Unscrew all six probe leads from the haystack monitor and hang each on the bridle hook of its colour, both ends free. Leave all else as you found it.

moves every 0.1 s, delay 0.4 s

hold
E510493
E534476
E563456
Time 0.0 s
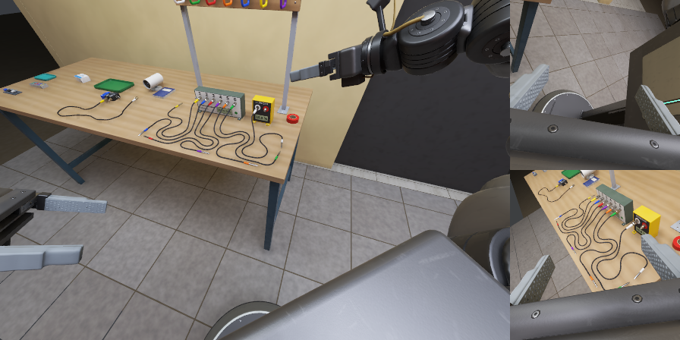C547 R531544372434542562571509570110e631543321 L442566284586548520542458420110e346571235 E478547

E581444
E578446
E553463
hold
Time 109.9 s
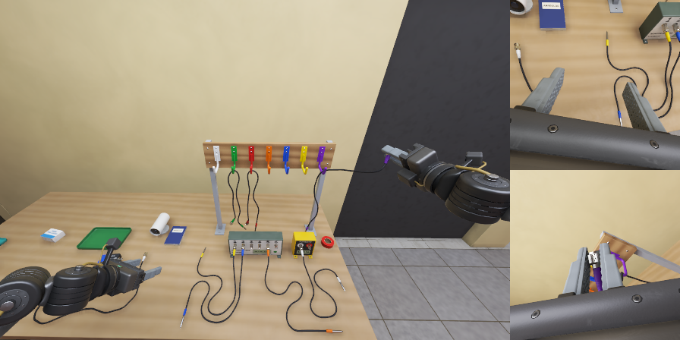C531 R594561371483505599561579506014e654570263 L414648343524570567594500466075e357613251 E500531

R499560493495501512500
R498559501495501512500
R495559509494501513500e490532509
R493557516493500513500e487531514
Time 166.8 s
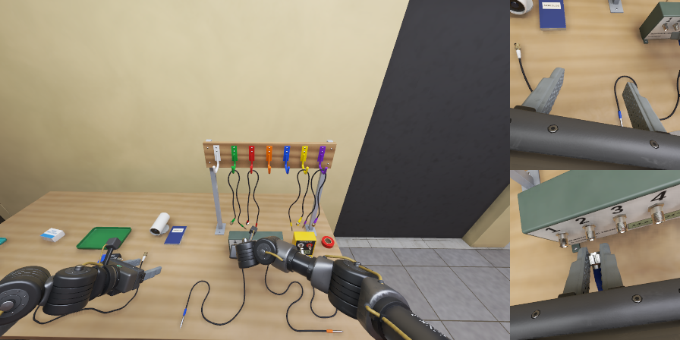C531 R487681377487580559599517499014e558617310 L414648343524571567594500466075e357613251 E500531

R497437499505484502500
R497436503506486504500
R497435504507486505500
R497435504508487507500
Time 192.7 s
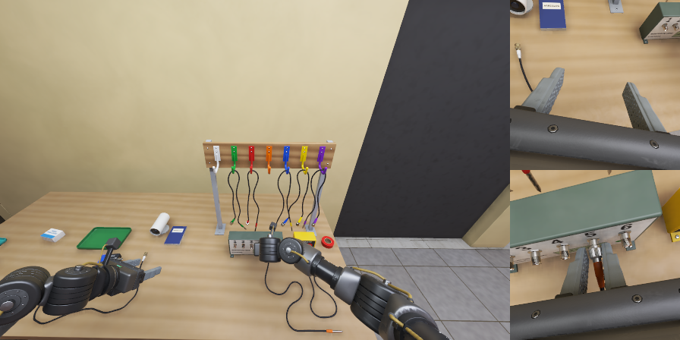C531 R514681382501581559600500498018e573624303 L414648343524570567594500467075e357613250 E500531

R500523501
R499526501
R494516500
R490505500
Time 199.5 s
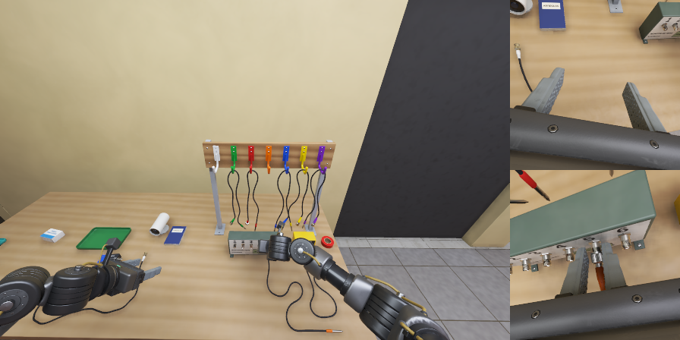C531 R514679383487580559598517498018e577628299 L414648343524570567594500467075e357612251 E500531

R492510499
R491497499
R494485500
R498481501
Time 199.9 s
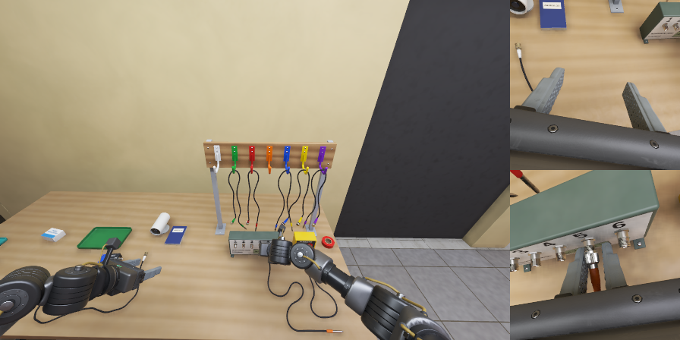C531 R515685383487579559598518498019e577628299 L414648343524570567594500467075e357612251 E500531

R498483500 L499500499
R499489500 L499500499
R502495500
R502498500
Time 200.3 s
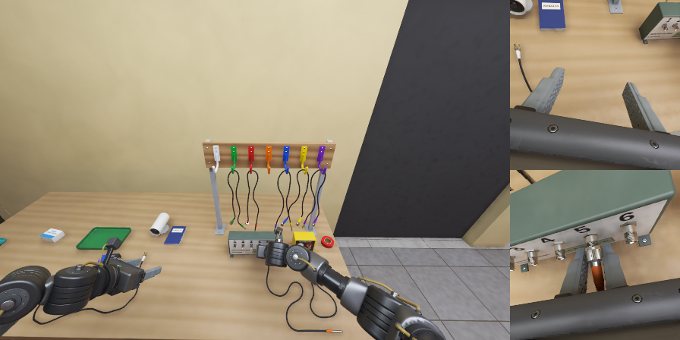C531 R512686382488580559599517498019e575628299 L414648343524571567594500467075e357613251 E500531

R502500500
hold
hold
R500500500500500500482
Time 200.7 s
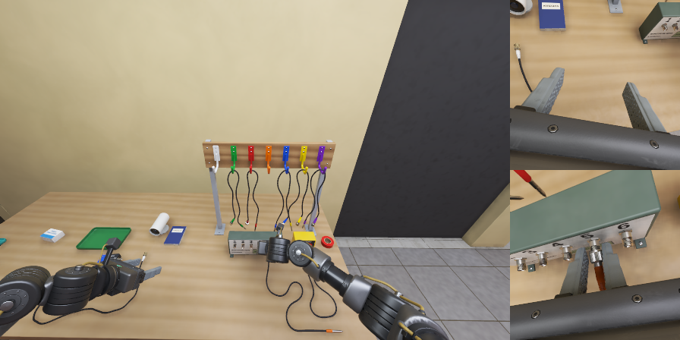C531 R513682382488580559599517498018e576628299 L414648343524571567594500467075e357613251 E500531

hold
hold
hold
hold
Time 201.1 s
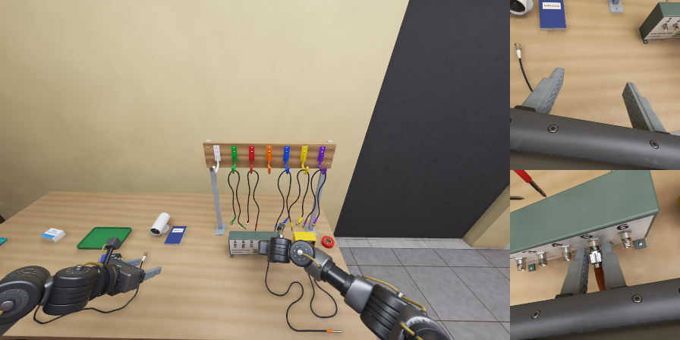C531 R514682383487580559598517498018e577628299 L414648343524570567594500467075e357613251 E500531

hold
R500499498
R500499495
R500499494
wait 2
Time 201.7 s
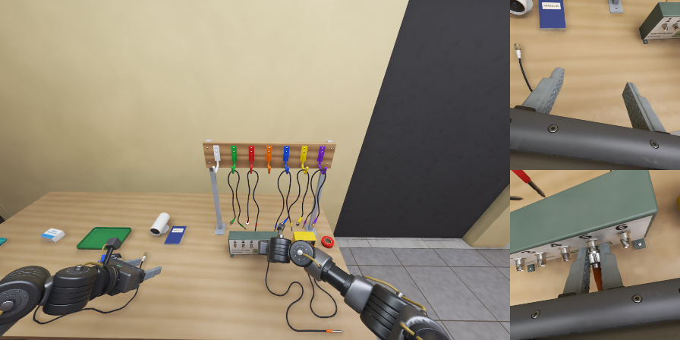C531 R514682383487580559598517498014e577628299 L414648343524571567594500467075e357613251 E500531

hold
R500501500
R500501498
R500500492
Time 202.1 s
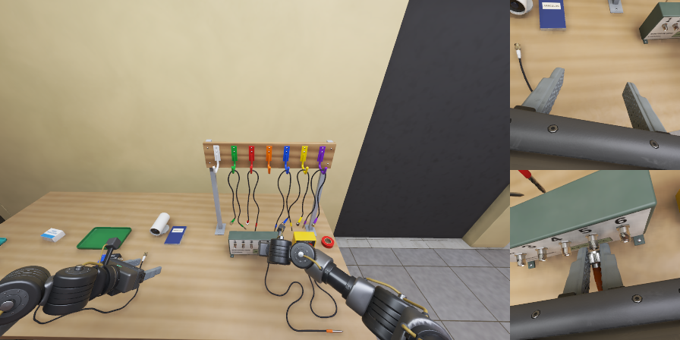C531 R514681381487580559598517498014e578628298 L414648343524570567594500467075e357613251 E500531

R500497485500499500500
R499483476501494499500e512509487
R498466473502489498500
R498452477502486498500
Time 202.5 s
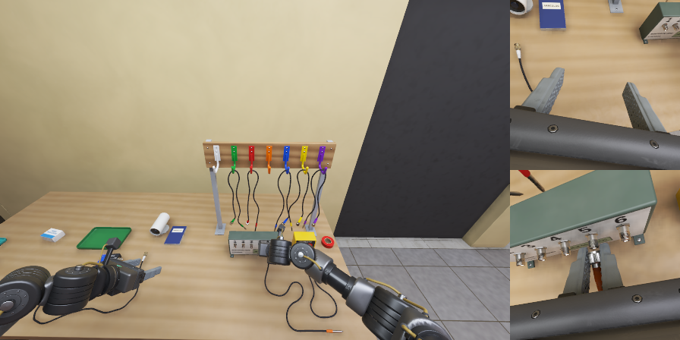C531 R514682380487580559598517498014e578628298 L414648343524571567594500467075e357613251 E500531

R498444485503484498500
R497441493504486500500
R498439499505488501500
R498438503506489503500e494478526
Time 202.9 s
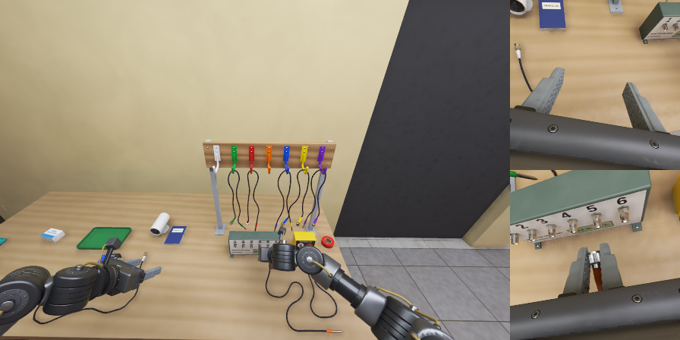C531 R513673371483579559598516508014e582631294 L414648343524570567594500466075e357613251 E500531

R498437505507490503500e513463536
R498437505508490504500e528454537
R498438505509490506500e535451531
R498438505509491507500e537451525
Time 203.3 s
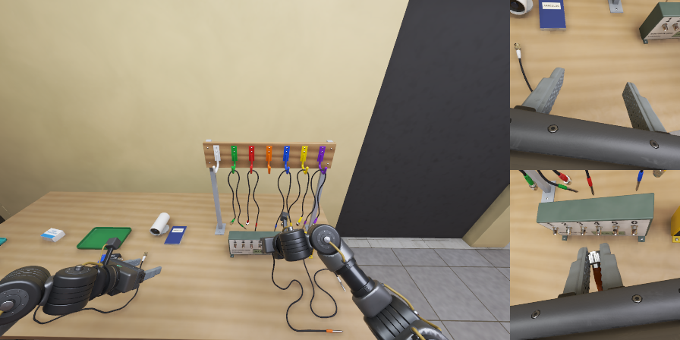C531 R512650369472575560595515526014e579631295 L414648343524570567594500467075e357613251 E500531

R497437505509491508500e537450520
R497436506510492508500e534452515
R497435506510493509500e526462510
R497435506510493510500e516473506
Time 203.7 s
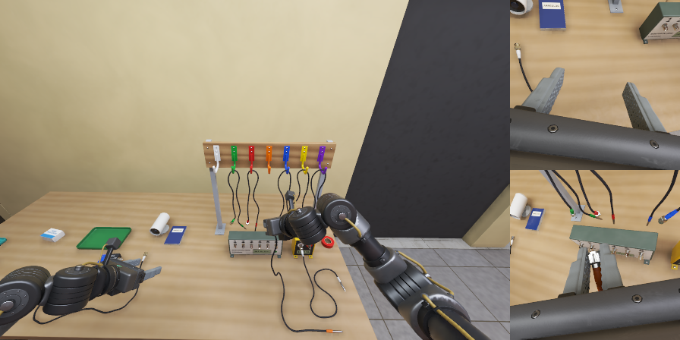C531 R511626370459565564590517540014e587616307 L414648343524571567594500467075e357612251 E500531

R498437506509494509500
R498436507509495509500
R498437507508497509500
R498441507507498509500
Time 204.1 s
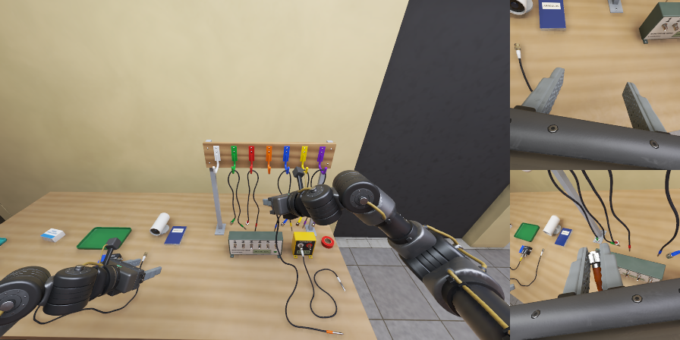C531 R510602373447551567584520551014e599598314 L414648343524570567594500466075e357613251 E500531

R499444506506499509500
R500447506505500508500
R500451506504501508500
R500452507504501508500
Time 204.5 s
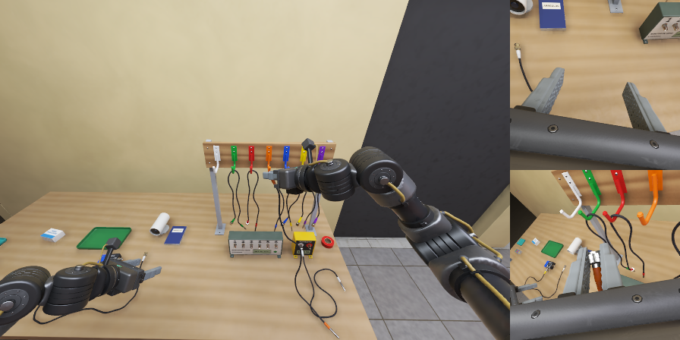C531 R510577375437537569578523559014e602589316 L414648343524571567594500467075e357613251 E500531

R499453508504501508500
R499452508504501508500
R499452508503502508500
R499452507503502508500
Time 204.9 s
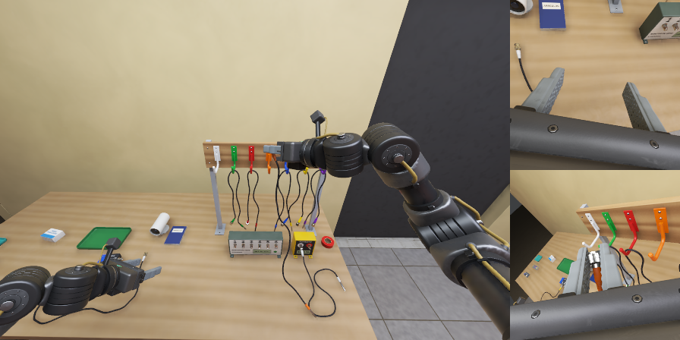C531 R509557378434525571575528560014e601581319 L414648343524570567594500467075e357613251 E500531

R497452507503501508500
R496452507504500508500
R495450507504500508500e485480506
R493450507504500508500e484481507
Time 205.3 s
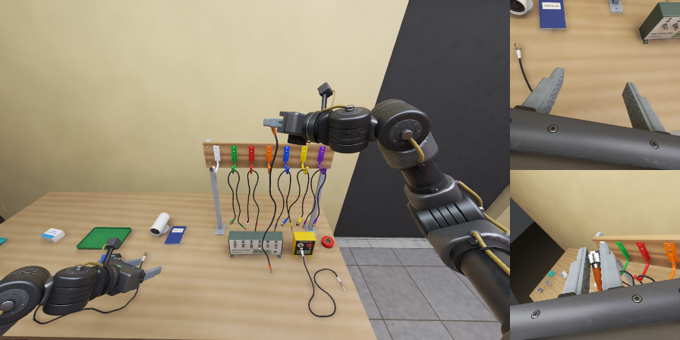C531 R509541381433516573573532560014e599573322 L414648343524571567594500467075e357613251 E500531

R491451508504500508500e482480506
R490455508504499507500e483481506
R489459508503498507500
R487467506502498506500
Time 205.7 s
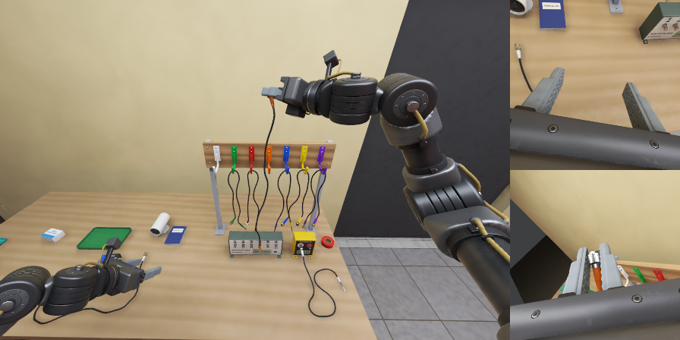C531 R507519384432504573569538562014e595565324 L414648343524571567594500467075e357613251 E500531

R485477505502498504500
R486487502
R489496500
R495499499500500501500
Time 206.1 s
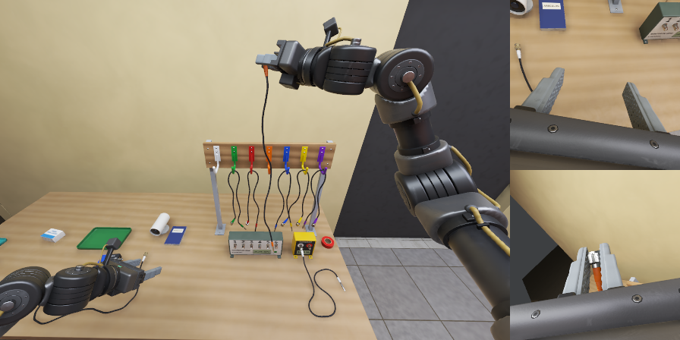C531 R503502387431494572564541565014e588557326 L414648343524570567594500466075e357613251 E500531

hold
hold
R500500500
hold
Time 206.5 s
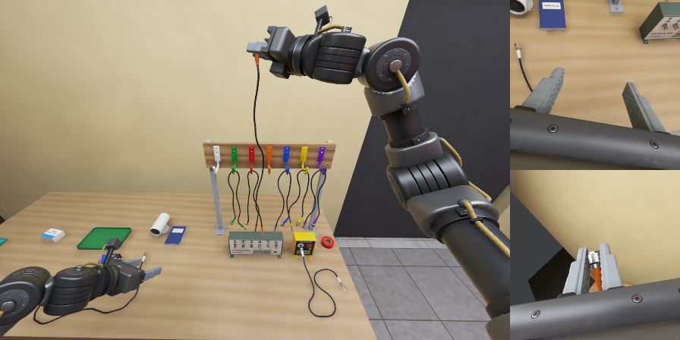C531 R498498388430492571562542566014e583554327 L414648343524571567594500467075e357613250 E500531

hold
hold
hold
hold
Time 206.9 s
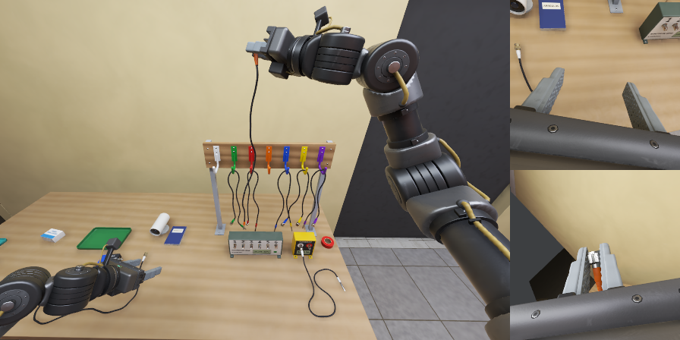C531 R498498388430491571562542566014e582554328 L414648343524571567594500467075e357613250 E500531

hold
hold
hold
hold
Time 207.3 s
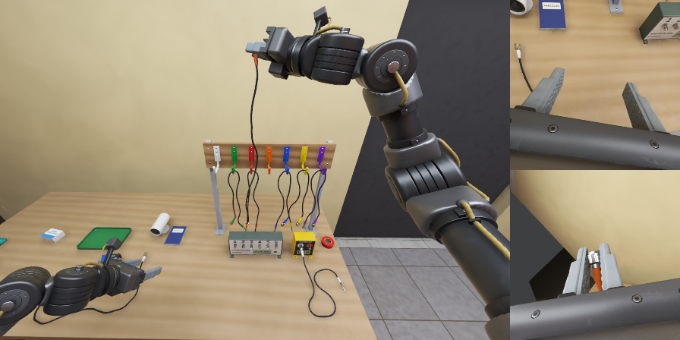C531 R498498388430491571562542566014e582554328 L414648343524570567594500467075e357613250 E500531

hold
hold
hold
hold
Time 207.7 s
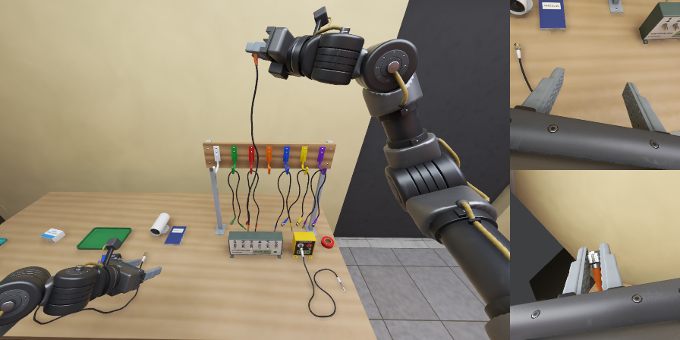C531 R498498388430491571562542566014e582554328 L414648343524571567594500467075e357613250 E500531

hold
hold
hold
hold
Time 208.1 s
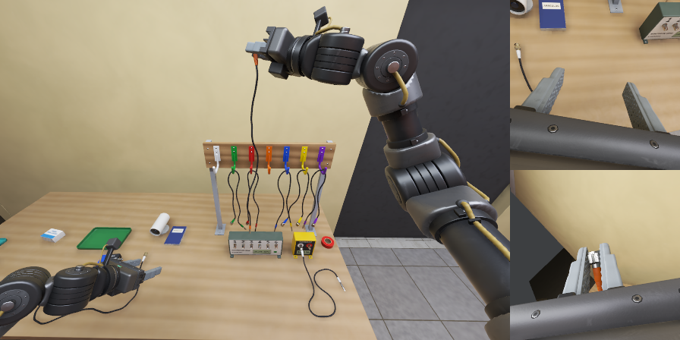C531 R498498388430491571562542566014e582554328 L414648343524571567594500467075e357613250 E500531

hold
hold
hold
hold
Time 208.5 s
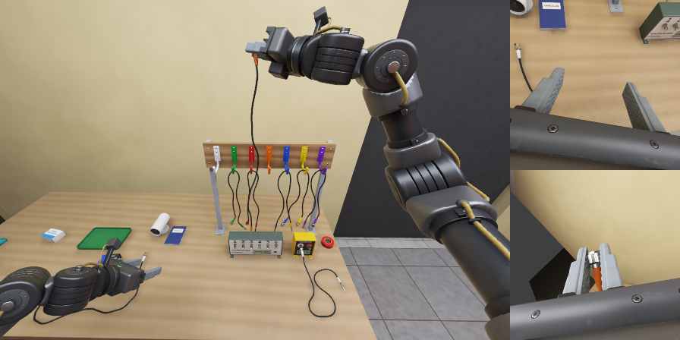C531 R498498388430491571562542566014e582554328 L414648343524571567594500467075e357613250 E500531

hold
hold
hold
hold
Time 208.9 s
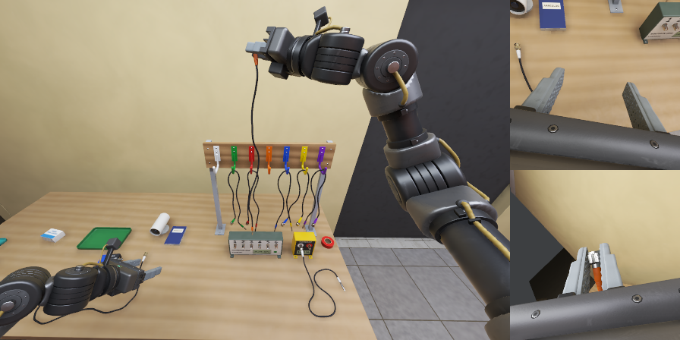C531 R498498388430491571562542566014e582554328 L414648343524570567594500467075e357613250 E500531

hold
hold
hold
hold
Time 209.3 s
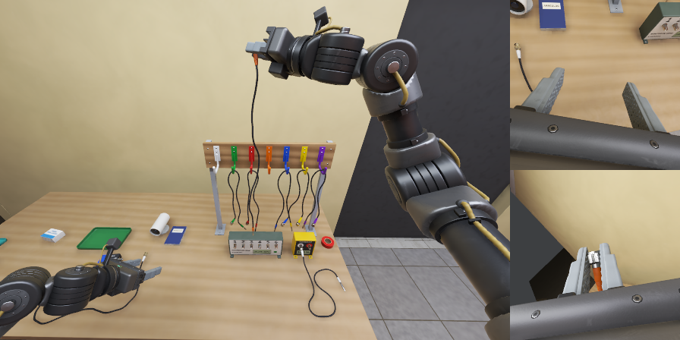C531 R498498388430491571562542566014e582554328 L414648343524571567594500467075e357613250 E500531

hold
hold
hold
hold
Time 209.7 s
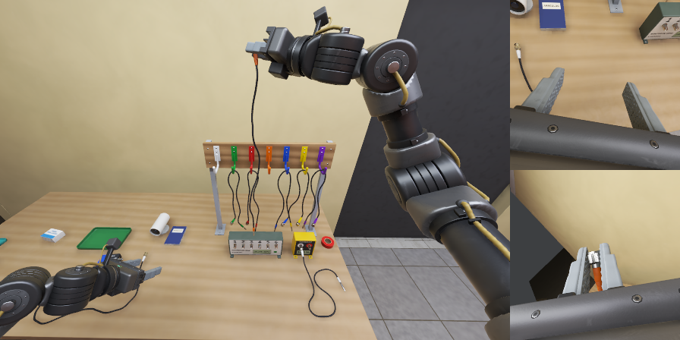C531 R498498388430491571562542566014e582554328 L414648343524570567594500467075e357613250 E500531

hold
hold
hold
hold
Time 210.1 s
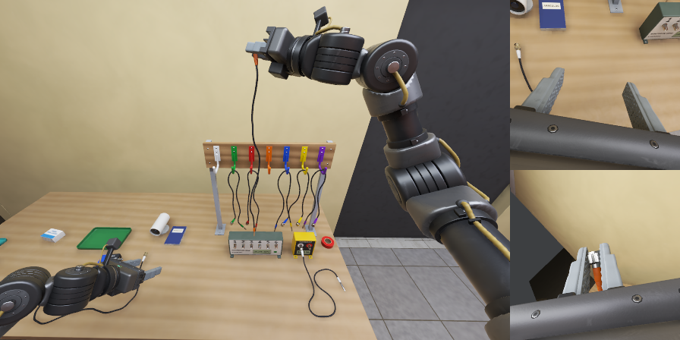C531 R498498388430491571562542566014e582554328 L414648343524570567594500467075e357613250 E500531

hold
hold
hold
R504500515
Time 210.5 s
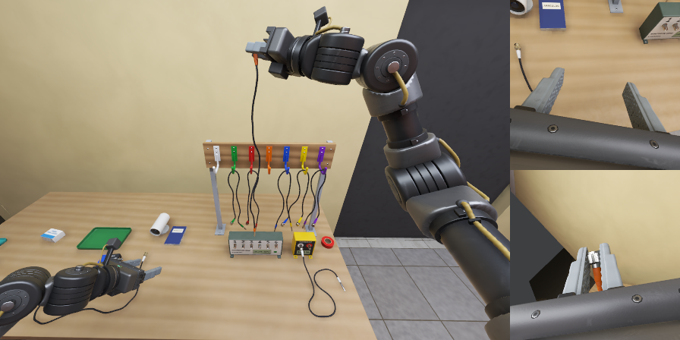C531 R498498388430491571562542566014e582554328 L414648343524571567594500467075e357613250 E500531

R507500531
R507500542
R504500544
R500500544
R497500544
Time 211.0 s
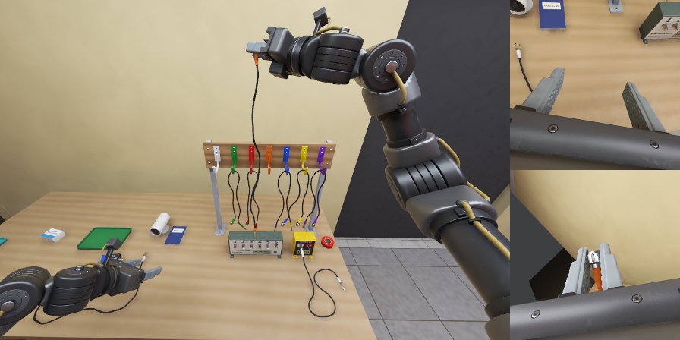C531 R499498392430491571562542566014e582554328 L414648343524570567594500467075e357613251 E500531

R496499544
R500500543
R514503539500503500500
R530507533500506499500
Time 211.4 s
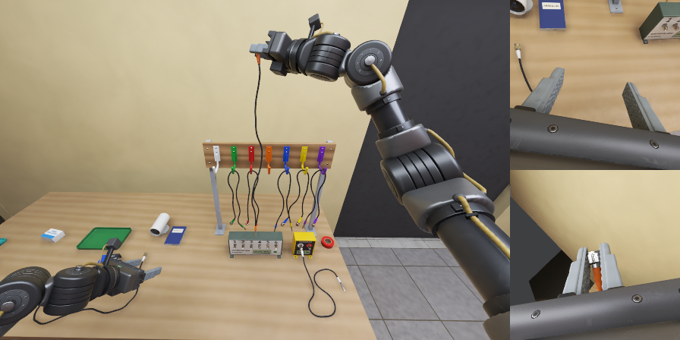C531 R500498409430491571562542567014e578550328 L414648343524571567594500467075e357613250 E500531

R545515524500510499500
R553522516500513499500
R554531510498513500500e534539502
R549536507496510502500
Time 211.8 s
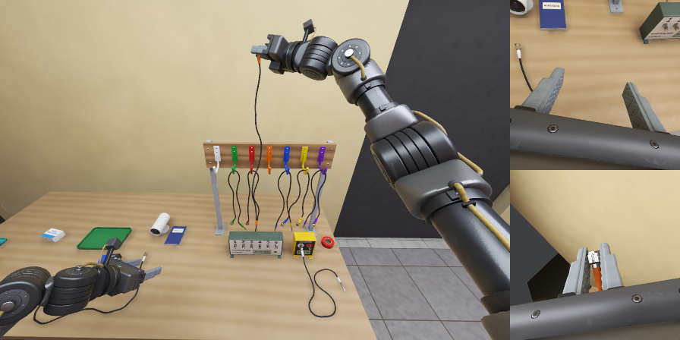C531 R502499425431491572563542565014e571540327 L414648343524570567594500467075e358613250 E500531

R542541505494507503500
R536545502493506504500
R531549499493505504500
R526548497493503503500
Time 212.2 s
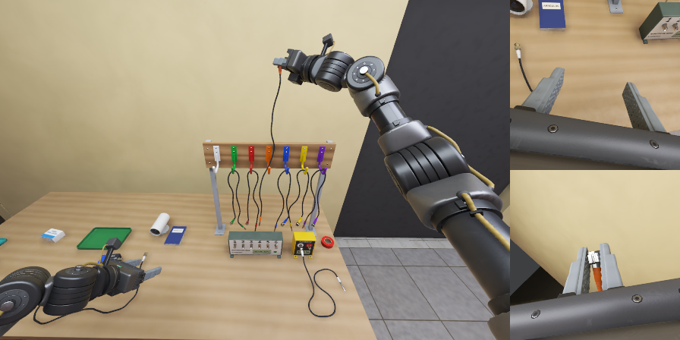C531 R521508431443493582573542554014e579547327 L414648343524570567594500467075e357613251 E500531

R517533498495501502500
R507514499
hold
hold
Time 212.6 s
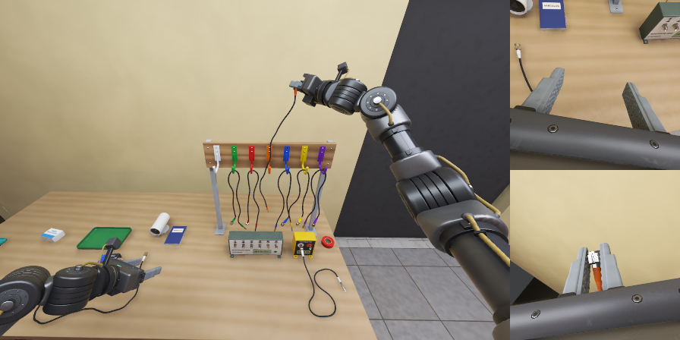C531 R536526431450498587574551544014e591563326 L414648343524570567594500466075e357613251 E500531

hold
hold
hold
R503499500
